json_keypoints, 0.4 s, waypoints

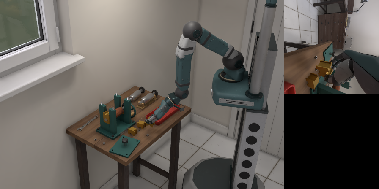R 480 247 85, 73 -16 -67, 21 98 0, 22, tips 16 27 124, 23 65 126, 7 65 125. Base. Camera 168 1896 1266, 18 -84 -52, -98 -21 0
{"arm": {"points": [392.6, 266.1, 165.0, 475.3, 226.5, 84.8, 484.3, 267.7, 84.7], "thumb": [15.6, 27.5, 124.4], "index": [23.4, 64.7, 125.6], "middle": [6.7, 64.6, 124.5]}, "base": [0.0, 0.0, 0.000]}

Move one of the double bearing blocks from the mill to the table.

{"arm": {"points": [391.4, 266.4, 123.0, 475.5, 233.8, 42.7, 481.4, 260.6, 42.6], "thumb": [17.6, 53.4, 115.4], "index": [21.4, 49.9, 120.8], "middle": [6.0, 54.1, 120.1]}}
